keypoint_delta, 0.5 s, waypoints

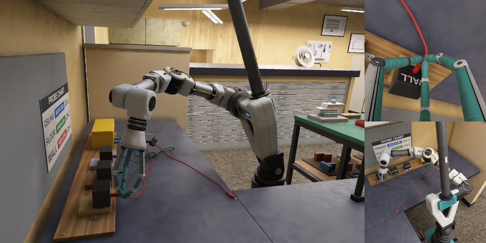R -168 429 699, -17 95 -26, 29 -20 -94, 1, tips 0 -13 198, 7 0 202, 1 -1 199. Base. Camera 1223, 1 26 96, 100 -3 0

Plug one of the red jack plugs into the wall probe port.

R501500500496503513504497488t500489500i501505498m491505500
